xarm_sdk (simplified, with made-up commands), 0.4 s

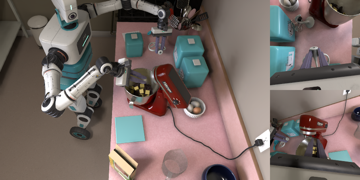R 562 -241 326, 65 37 -67, 11 -91 -39, 14. L 606 150 170, 5 -29 -96, -90 -43 8, 25. Base. Camera 634 -901 1186, -10 56 -82, 98 22 3
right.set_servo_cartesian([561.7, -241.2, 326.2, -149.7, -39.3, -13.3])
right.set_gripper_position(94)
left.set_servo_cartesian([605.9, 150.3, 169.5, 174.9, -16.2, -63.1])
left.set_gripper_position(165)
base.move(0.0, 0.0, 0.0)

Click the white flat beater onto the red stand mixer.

right.set_servo_cartesian([561.3, -241.1, 326.5, -149.7, -39.3, -13.4])
left.set_servo_cartesian([590.1, 64.2, 231.0, 167.5, -26.0, -50.5])
left.set_gripper_position(1)
